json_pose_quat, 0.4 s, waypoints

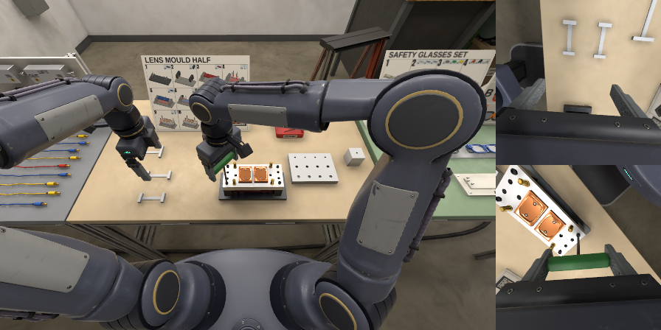R 367 69 186, 0 0 -100, -78 62 0, 83. L 387 279 188, 0 0 -100, 100 0 0, 106. Base. Head 0 55. Camera 44 1 656, 57 0 -82, 0 -100 0
{"right": {"position": [0.367, 0.069, 0.186], "rotation": [0.001, -0.434, 0.901, -0.001], "gripper": 0.083}, "left": {"position": [0.387, 0.279, 0.188], "rotation": [0.001, -0.706, -0.708, 0.002], "gripper": 0.106}, "base": [0.000, 0.000, 0.000], "head": [0.000, 0.961]}

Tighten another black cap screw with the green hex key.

{"right": {"position": [0.368, 0.069, 0.186], "rotation": [0.000, -0.807, 0.590, 0.000], "gripper": 0.070}, "left": {"rotation": [0.001, -0.706, -0.708, 0.001]}}
